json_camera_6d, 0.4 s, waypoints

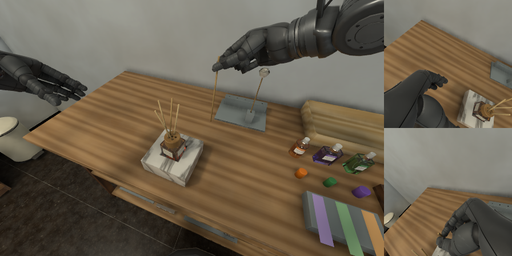R 60 -141 333, -83 38 40, 9 -63 77, 0, tips 19 27 125, 20 40 115, 5 34 93, -10 40 66, -21 40 59. L -268 -75 329, 75 50 42, 22 41 -88, 96, tips 15 12 123, 21 -106 124, 4 -106 125, -13 -107 122, -28 -104 102. Base. Head -4 36. Camera 458, 1 -69 -72
{"right": {"position": [0.060, -0.141, 0.333], "rotation": [-0.545, -0.678, -0.493, 0.089, -0.631, 0.770], "gripper": 0.000, "thumb": [0.019, 0.027, 0.125], "index": [0.020, 0.040, 0.115], "middle": [0.005, 0.034, 0.093], "ring": [-0.010, 0.040, 0.066], "little": [-0.021, 0.040, 0.059]}, "left": {"position": [-0.268, -0.075, 0.329], "rotation": [0.619, -0.761, -0.194, 0.224, 0.408, -0.885], "gripper": 0.096, "thumb": [0.015, 0.012, 0.123], "index": [0.021, -0.106, 0.124], "middle": [0.004, -0.106, 0.125], "ring": [-0.013, -0.107, 0.122], "little": [-0.028, -0.104, 0.102]}, "base": [0.000, 0.000, 0.000], "head": [-0.077, 0.632]}

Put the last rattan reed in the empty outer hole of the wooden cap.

{"right": {"position": [0.000, -0.083, 0.274], "rotation": [-0.568, -0.580, -0.584, -0.039, -0.690, 0.723], "gripper": 0.000, "thumb": [0.019, 0.032, 0.124], "index": [0.020, 0.038, 0.113], "middle": [0.005, 0.034, 0.094], "ring": [-0.010, 0.040, 0.066], "little": [-0.021, 0.040, 0.059]}, "left": {"position": [-0.268, -0.075, 0.328], "rotation": [0.618, -0.761, -0.194, 0.225, 0.408, -0.885], "gripper": 0.096, "thumb": [0.015, 0.012, 0.123], "index": [0.021, -0.106, 0.124], "middle": [0.004, -0.106, 0.125], "ring": [-0.013, -0.107, 0.122], "little": [-0.028, -0.104, 0.102]}, "base": [0.000, 0.000, 0.000], "head": [-0.077, 0.632]}
